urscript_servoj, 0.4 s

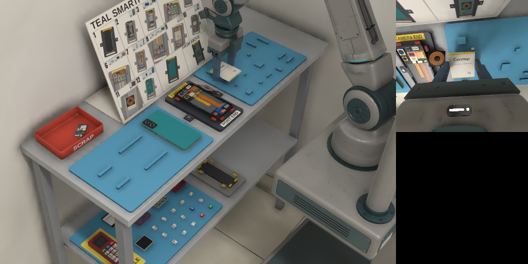R joints 7 28 9 112 -6 41 2, 524 1 55, -1 0 -100, 7 -100 0, 61. Torso joints 493. Base. Camera -347 1124 1134, 47 -55 -69, -74 -67 4
servoj([0.1161, 0.4908, 0.1487, 1.9551, -0.1127, 0.7102, 0.0291])
rq_move(114)
set_torso([0.493])
set_base([0.000, 0.000, 0.0000])

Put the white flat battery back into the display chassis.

servoj([-0.0751, 0.4646, 0.1616, 2.0237, -0.1154, 0.6706, 0.2387])
rq_move(132)
set_base([0.000, 0.000, 0.0001])
